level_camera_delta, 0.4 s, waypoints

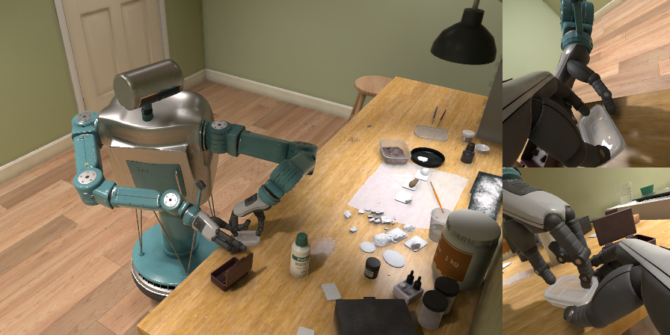R -29 885 969, 88 47 7, 16 -15 -97, 58, tips 17 21 125, 22 108 123, 4 80 126. L -8 863 967, 0 100 -5, 100 0 6, 32, tips 14 -13 124, 15 -77 125, 6 -43 74. Camera 901, 0 55 83, 100 -1 0

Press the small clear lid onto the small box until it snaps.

R501502498501500500498t500501500i500501500m500497500 L502509498502500499499t501498501i500497501m500499499
